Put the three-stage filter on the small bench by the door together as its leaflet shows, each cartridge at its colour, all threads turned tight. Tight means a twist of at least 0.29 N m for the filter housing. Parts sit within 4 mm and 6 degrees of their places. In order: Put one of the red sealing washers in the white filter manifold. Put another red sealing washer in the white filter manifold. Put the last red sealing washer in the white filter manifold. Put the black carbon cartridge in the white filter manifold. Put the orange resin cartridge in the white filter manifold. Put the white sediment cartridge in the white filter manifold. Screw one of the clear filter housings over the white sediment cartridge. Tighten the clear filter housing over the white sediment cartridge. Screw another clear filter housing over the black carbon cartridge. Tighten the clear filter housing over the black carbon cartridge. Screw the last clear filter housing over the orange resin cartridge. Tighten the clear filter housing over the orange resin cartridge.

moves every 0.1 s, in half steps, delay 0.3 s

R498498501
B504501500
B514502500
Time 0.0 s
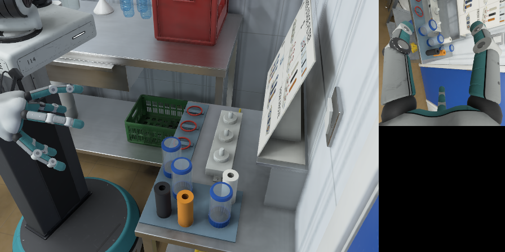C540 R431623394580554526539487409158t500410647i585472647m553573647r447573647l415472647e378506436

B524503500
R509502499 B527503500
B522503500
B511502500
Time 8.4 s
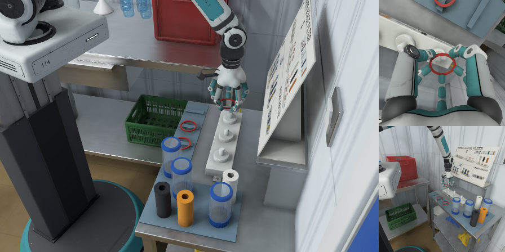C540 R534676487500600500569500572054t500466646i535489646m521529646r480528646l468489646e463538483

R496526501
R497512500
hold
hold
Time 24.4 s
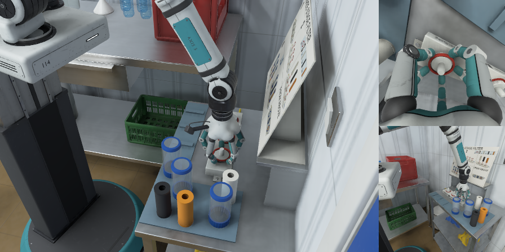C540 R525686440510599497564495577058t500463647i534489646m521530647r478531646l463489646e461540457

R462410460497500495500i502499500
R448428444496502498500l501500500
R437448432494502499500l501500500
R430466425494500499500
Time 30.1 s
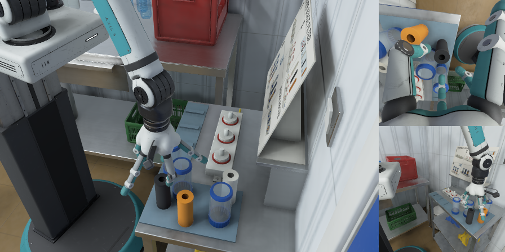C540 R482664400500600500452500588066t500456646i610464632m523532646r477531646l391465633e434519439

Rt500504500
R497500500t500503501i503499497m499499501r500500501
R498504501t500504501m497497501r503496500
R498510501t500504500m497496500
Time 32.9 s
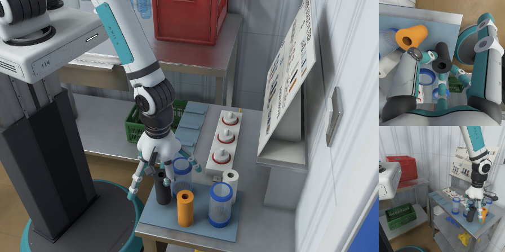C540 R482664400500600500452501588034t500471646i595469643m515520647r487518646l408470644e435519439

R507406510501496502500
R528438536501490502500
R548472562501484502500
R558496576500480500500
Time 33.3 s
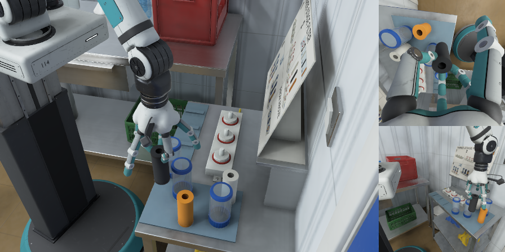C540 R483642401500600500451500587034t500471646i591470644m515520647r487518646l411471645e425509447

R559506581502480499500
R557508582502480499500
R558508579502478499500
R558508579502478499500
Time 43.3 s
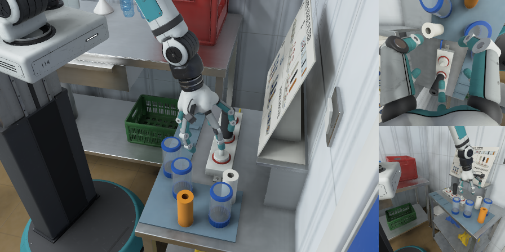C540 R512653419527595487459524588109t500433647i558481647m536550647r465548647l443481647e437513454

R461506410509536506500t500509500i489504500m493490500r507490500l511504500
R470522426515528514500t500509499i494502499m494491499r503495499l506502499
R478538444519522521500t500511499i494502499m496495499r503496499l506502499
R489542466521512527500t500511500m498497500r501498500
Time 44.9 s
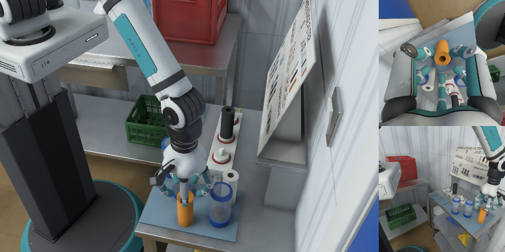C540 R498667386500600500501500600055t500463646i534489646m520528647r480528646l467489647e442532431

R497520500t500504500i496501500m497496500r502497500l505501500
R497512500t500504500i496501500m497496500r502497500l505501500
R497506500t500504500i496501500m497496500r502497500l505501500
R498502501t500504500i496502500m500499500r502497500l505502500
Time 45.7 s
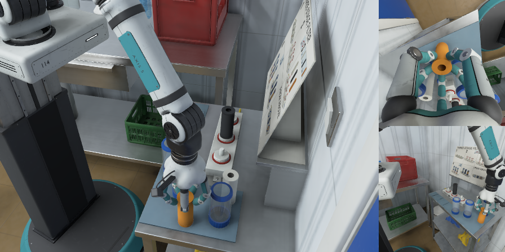C540 R498675386500600500501500600039t500471647i526491647m516522647r484522647l475492647e444537430

R498498501t500511495i485505493m490485492r509488493l516505493
R498488501m490486492
R497472500r508489494l516505492
R497446500
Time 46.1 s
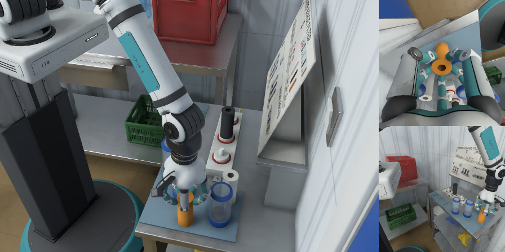C540 R498675386500600500501500600036t500472646i525491646m514520647r485521646l476492647e444537430

R498424501
R500408503
R501402509500498500500
R510404525501494502500
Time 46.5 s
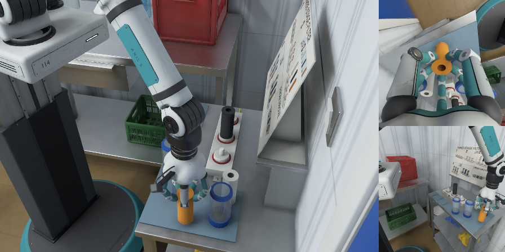C540 R498669386500600500501500600036t500472646i525491646m514520647r485521646l476492646e443533431

R521414544501490502500
R530438564500486500500
R537462581500482500500
R542484588500480500500
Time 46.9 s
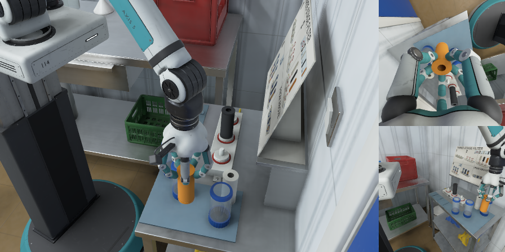C540 R500646390500600500498500600036t500472646i525491646m514520647r485521646l476492646e436519440

R545498588500480500500
R543504589503480500500
R542506591503480500500
R540506589500480500500
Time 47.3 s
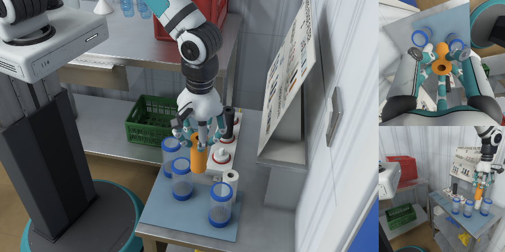C540 R508639405500600499486501599036t500472646i525491646m514520647r485521646l476492646e437516448

R541510586499482498500
R536524575502484499500
R530540560502486499500
R516552537502490499500
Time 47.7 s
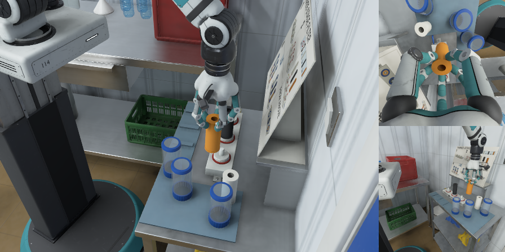C540 R519641427500600499469501595036t500472646i525491646m514520647r485521646l476492646e444518458

R507556520i487506494r507488494
R502544506
R498528501
R496512501
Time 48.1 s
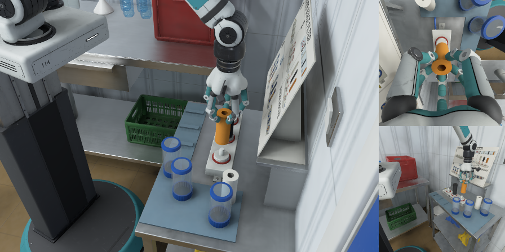C540 R525652439500600500461500592036t500472646i525491646m514520647r485521646l476492646e451524460

hold
hold
hold
R496500498m492486493
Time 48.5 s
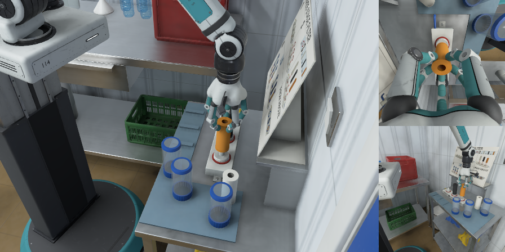C540 R526657440500600500461500592036t500472646i525492646m514520647r485521646l476492646e452526460

R497504500
R497506500
R497506500
R497508500
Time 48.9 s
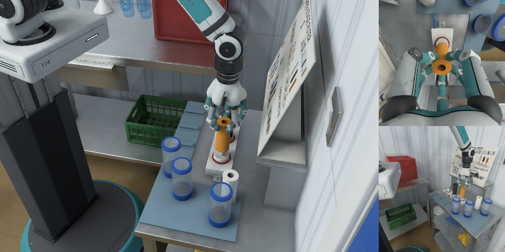C540 R525658440500600500461500592036t500472646i525492646m514520647r485521646l476492646e453526460

R497508500
R497508500
R497508500
R497508500
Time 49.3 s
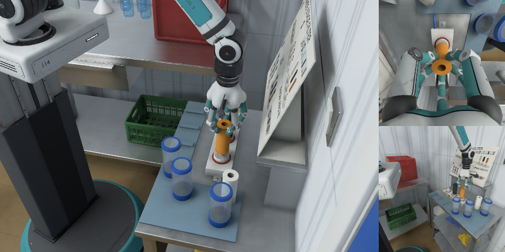C540 R526660440500600500461500592036t500472646i525492646m514520647r485521646l476492646e453527460

R497508500
R496508498
R496508498
R497506500
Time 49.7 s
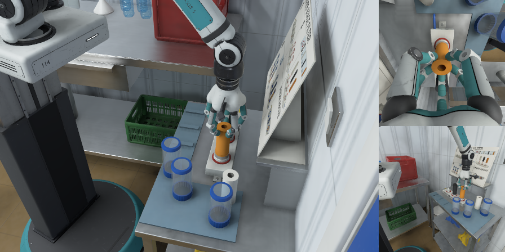C540 R526663440500600500461500592036t500472646i525492646m514520647r485521646l476492646e455529459

R497506500
hold
R497500500
hold
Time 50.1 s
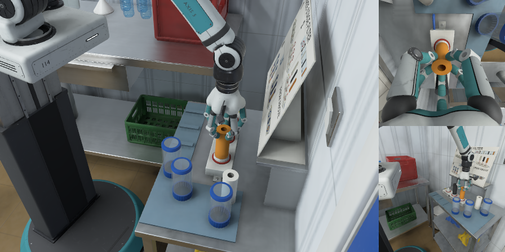C540 R525665440500600500461500592036t500472646i525492646m514520647r485521646l476492646e455530459

hold
Rt500505498i493502497m496493497r504494497l508502497
Rt500499500i499500500m500499500r500499500l501500500
R497498500i501500500m500501500r500501500l499500500
R497496500m500501500r499501500
R497486500t500499500i501500500m500501500l499500500
R497470500m501501500r499501500
R497446500t500498499i502499499m502501499r499501499l498499499
R496428498t500498500r499501500
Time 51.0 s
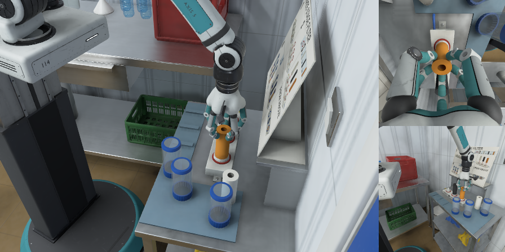C540 R525665440500600500461500592040t500471646i527491646m515522647r484523646l474492647e455530459

R496420498t500499500i502499500m503503500r499502500l496499500
R497424500m502503500r499502501
R497442500i501500501
R497462500
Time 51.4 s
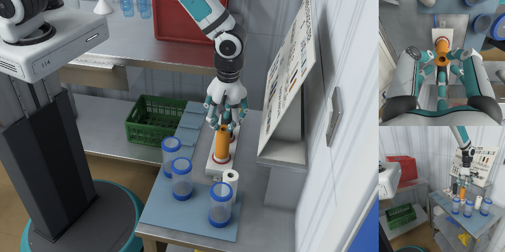C540 R526654440500600500461500592042t500469646i528491646m516523647r483523646l473491646e451524460

R497482500i501500500r499501500
hold
R497498500
hold
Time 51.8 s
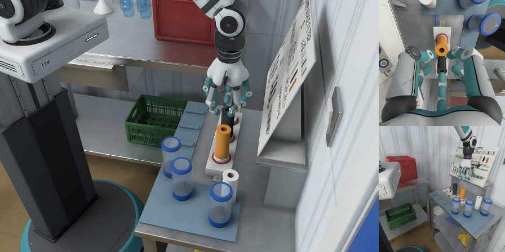C540 R525641440500600500461500592046t500469646i529490646m518526647r482525647l470491647e445518462

Ri501500501
Rt500491504i513496504m505507503r495507503l488496503
Rt500476505i538488505m516522505r484522505l462488505
Rt500457504i562480495m525533503r473537503l437479495
Rt500454498i567478481m529540498r471539498l432478482
Rt500467496i548484479m522529495r479529495l451484479
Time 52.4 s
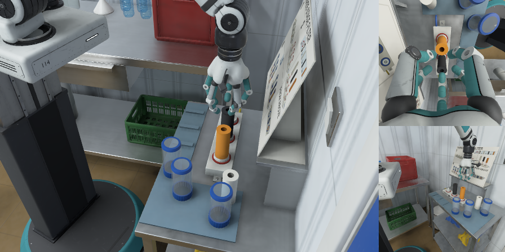C540 R525641440500600500461500592049t500467647i532489648m519527647r481527647l469490647e446518462

Rt500480495m512517495
Rt500490497i512496491l489496491
hold
Rt500499499l497499497
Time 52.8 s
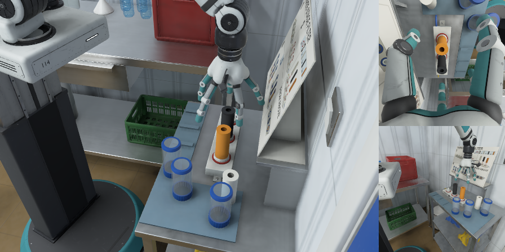C540 R525641440500600500461500592154t500416648i605466635m550569649r450569648l394466635e446518462

R496498498t500506500m499499500r501499500
R492498496500508500500t500510500m497496500r503496500
R485498493500518500500t500511500m495493500r505493500
R475498488500536500500t500511500m494492500r506492500
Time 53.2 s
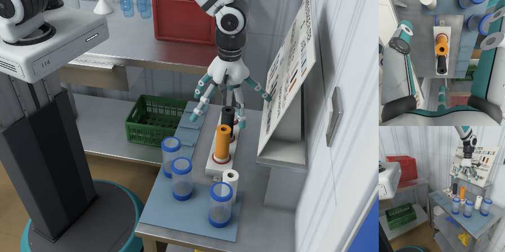C540 R525641440500600500461500592158t500409646i613463629m553573647r447573647l388463630e446518462

R463498482500552500500t500508500m494492499r506492499
R456498475500570500500t500506500m494491499r506492499
R453498467500584500500t500504500m494491500r506492500
R464498459500592500500t500504500m494491500r506491500
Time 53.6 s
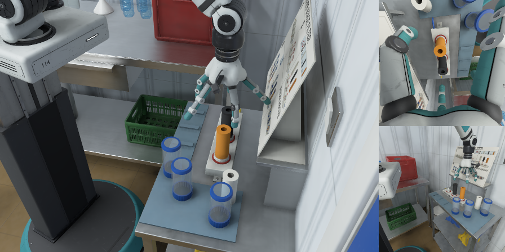C540 R523641438500600500475500597144t500421647i613463629m548566647r453566647l387463629e444517461

R478498452500592500500t500506500m493491500r506491500
R498498445500584500500t500507500m493491500r506491500
R517498441500576500500t500508500m493490500r507491500
R530500442500566500500t500508500m493490500r507490500
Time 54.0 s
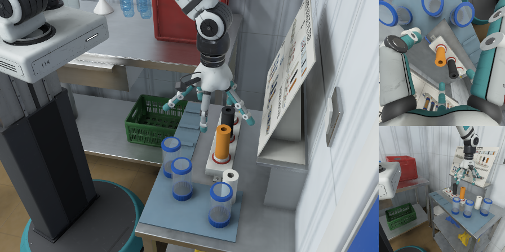C540 R514641430500600500544500590120t500429647i613463629m539554647r461554647l387463629e439514457

R536498443500558500500t500508500m493490500r507490500
R537498445500554500500t500508500m493490500r507490500
R535500446499552498500t500508500m493490500r507491500
R532508451499546498500t500509500m496495500r506491500
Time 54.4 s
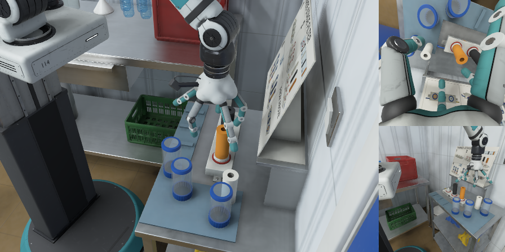C540 R519641417500600500585500553096t500439647i613463629m531543646r468544647l387463629e444520451

R525518463500538500500t500510500m497496500r503496500
R516526477500524500500t500511500m498497500r503496500
R505530487499512498500t500511500
R500530493t500502499m498498499r503496499l501500501
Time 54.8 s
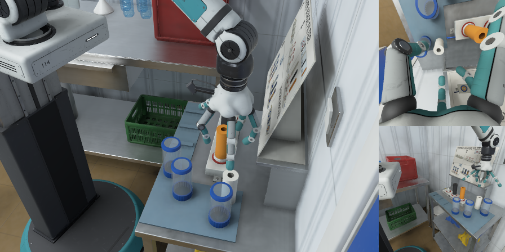C540 R526642407500600500598500521075t500447647i613463629m525533647r475534647l387463629e448527447

R499528498t500505498i498501502m496495498r504495498l504501504
R499528498t500502500i500501500m499500500r500501500l500500501
R497528500500500500500t500503500m499499500r500499500
R496528501t500506499i498501501m498497499r502497499l501501501
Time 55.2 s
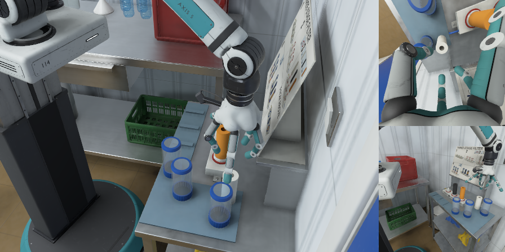C540 R528650404500600500600500509061t500458646i613463629m522531646r478530646l387463629e451533444

R497528500t500500501i501499499m501501501r499502501l499500499
R497528500t500500501l498499498
R497526500
R497524500l497499497
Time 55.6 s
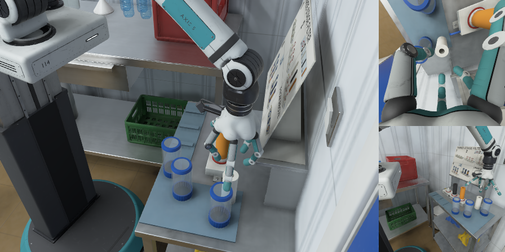C540 R528656404500600500600500509054t500463645i611464631m520528645r480527646l390464631e453537443

R497520500m501501500l499500499
R497510500
Rl499500499
Rl498499498
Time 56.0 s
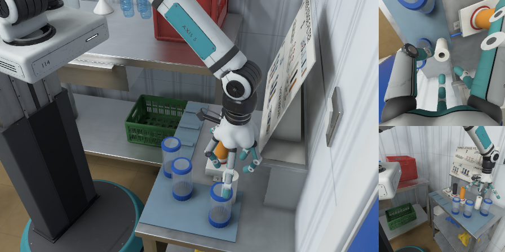C540 R528662404500600500600500509059t500462647i613463629m522530647r478531647l388463630e455540442

hold
R497500500t500502500m499498500r501498500
R497512500t500505500m497496500r503495500l499500499
R496524501t500505500
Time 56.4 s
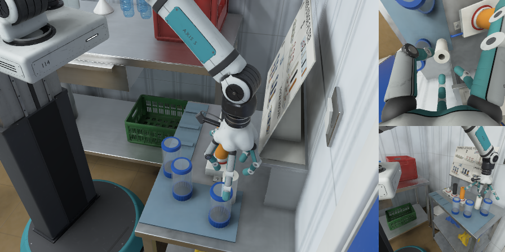C540 R528664404500600500600500509060t500462647i613463629m522531647r478531647l388464630e455541442

R494532499t500505500m497496500r503495500
R496534498t500505500m497496500r503495500
R496530498t500505500m497496500r504495500
R497522500t500505500m497496500r504495500
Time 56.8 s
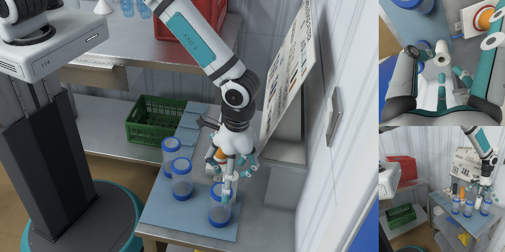C540 R528669404500600500600500509050t500467647i613463629m520527647r481526647l389464631e456543441

R497510500t500505500m497496500r504495500
R497502500t500505500m497496500r504495500
Rt500503499m499498499r502497499
Rt500507496i498501502m497495497r504495496l501500500
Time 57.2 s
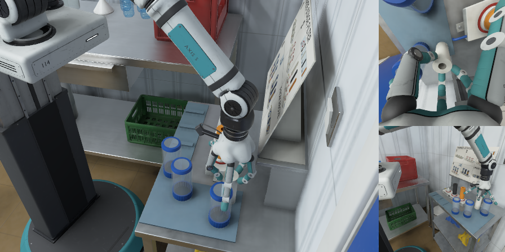C540 R528674404500600500600500509039t500472647i613463629m517523647r485521647l389464631e458547441

Rt500511494i494502505m494492495r506492494l504501503
Ri493502506l506502505
Ri494502505r505492496l507502506
R497498502i494502505l506502505
R497488502i494502505m495492496l505502504
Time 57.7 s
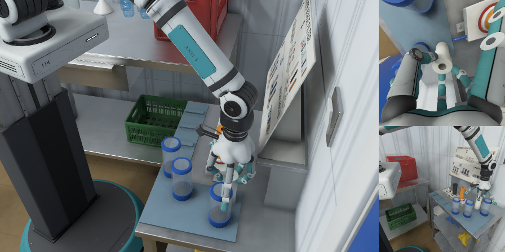C540 R528674403500600500600500509037t500474646i611464631m516522646r486520647l391465633e458547441

R497472502i494502504l505501503
R497446500i494502504
R497422500
R497406502i495502503l504502503
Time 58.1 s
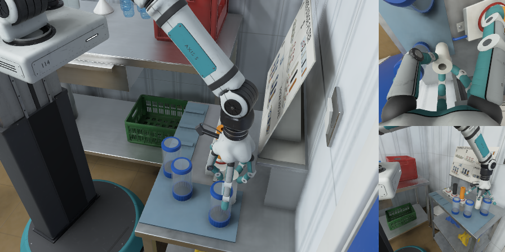C540 R528672404500600499600500509036t500474646i603466638m516522646r485520646l397467638e457545441

R498400511500498500500i495502503l506502504
R500402527500496500500
R501412546500492500500i496501502l502501501
R504430568501488502500
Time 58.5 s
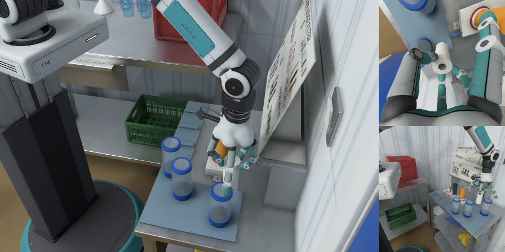C540 R528655404500600500600500509036t500474646i597468641m516522646r486520646l401468641e452533444

R505450584501484502500i497501501l501500500
R508468595500482500500
R507482597500482500500i497501501l502501501
R507488600503482500500l503501501
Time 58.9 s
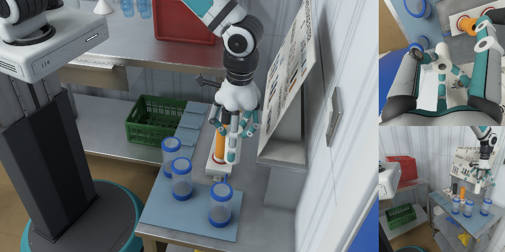C540 R529637417500600500599500516036t500474646i592470644m516522646r486520646l405469643e447523453

R507490600503482500500
R507490600500482500500
R504490600500482500500m496492496l502501501
R506490599502482499500
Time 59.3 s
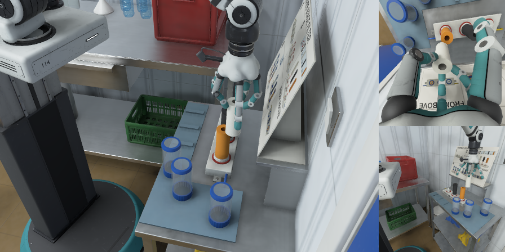C540 R532634439500600500595500530036t500474646i590471645m516522646r486520646l408470644e446519463

R506492599502482499500
R506500596500482500500
R507512590500484500500
R505528577503486500500
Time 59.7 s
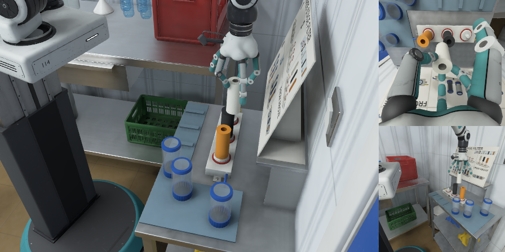C540 R534632461500600500590500543036t500474646i589471645m516522646r486520646l410471645e446517473

R504544561503490500500
R501556543502492499500
R500562527
R498562514500498500500
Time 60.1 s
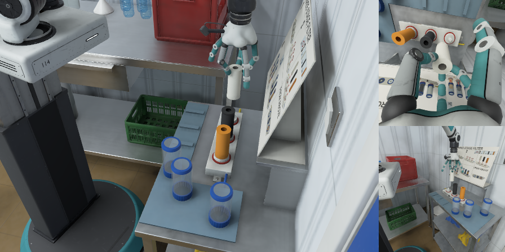C540 R536637480500600500585500553036t500474646i589471645m516522646r486520646l411471645e450520480

R497556507500498500500
R497542502
R497528500
R497512500
